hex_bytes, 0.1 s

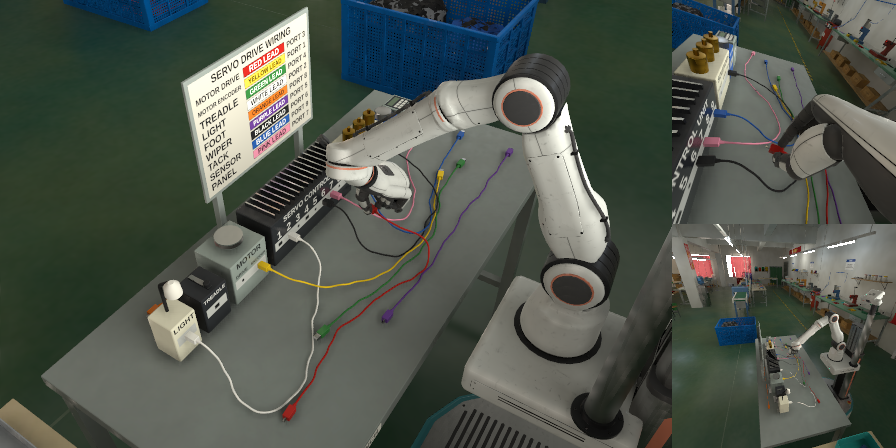R 84 987 1143, -13 97 20, 85 0 53, 1, tips 22 51 175, 23 82 177, 9 63 89, -14 61 80, -31 59 72. Base. Camera 1095, -1 67 74, 100 1 0

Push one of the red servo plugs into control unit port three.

8496F181583080671BFFF8017D18107F782780E800800800800800800800800800800800800
